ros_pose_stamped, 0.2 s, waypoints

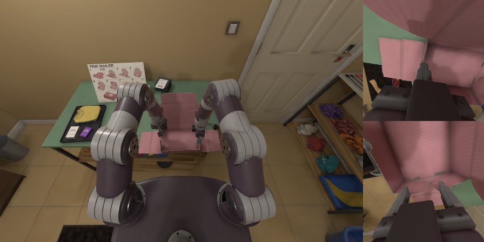R 459 -109 830, 0 -1 -100, 100 0 0, 77. L 496 133 832, 7 0 -100, 0 -100 0, 0. Base. Head 0 54. Camera 34 0 1613, 57 0 -82, 0 -100 0
right_pose: {position: {x: 0.4587, y: -0.1086, z: 0.8302}, orientation: {x: 0.707, y: 0.707, z: -0.004, w: 0.001}}
right_gripper: {position: 0.0765}
left_pose: {position: {x: 0.4961, y: 0.1329, z: 0.8320}, orientation: {x: -0.999, y: 0.000, z: -0.034, w: 0.001}}
left_gripper: {position: 0.0000}
base: {forward: 0.0000, left: 0.0000, turn_left: 0.000}
head: {pan: 0.000, tilt: 0.950}

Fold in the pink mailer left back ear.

right_pose: {position: {x: 0.4613, y: -0.1081, z: 0.8249}, orientation: {x: 0.707, y: 0.707, z: -0.001, w: 0.001}}
right_gripper: {position: 0.0786}
left_pose: {position: {x: 0.4975, y: 0.1333, z: 0.8278}, orientation: {x: -1.000, y: 0.000, z: -0.031, w: 0.000}}
base: {forward: 0.0002, left: 0.0005, turn_left: 0.000}
head: {pan: 0.000, tilt: 0.942}
